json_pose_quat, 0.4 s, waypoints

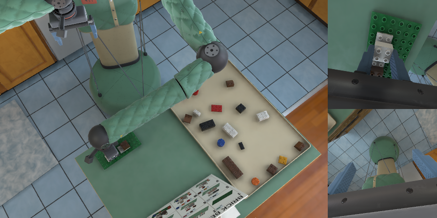R 490 -83 449, 0 0 -100, 0 -100 0, 110. L 786 -91 43, 0 0 -100, -92 -39 0, 31. Camera 1204 79 1335, -40 7 -91, 22 97 -3
{"right": {"position": [0.490, -0.083, 0.449], "rotation": [0.000, -1.000, 0.000, -0.002], "gripper": 0.110}, "left": {"position": [0.786, -0.091, 0.043], "rotation": [0.001, 0.835, -0.550, 0.002], "gripper": 0.031}}

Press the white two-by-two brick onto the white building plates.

{"right": {"position": [0.490, -0.082, 0.449], "rotation": [-0.001, -1.000, 0.000, 0.001]}, "left": {"position": [0.785, -0.087, 0.042], "gripper": 0.000}}
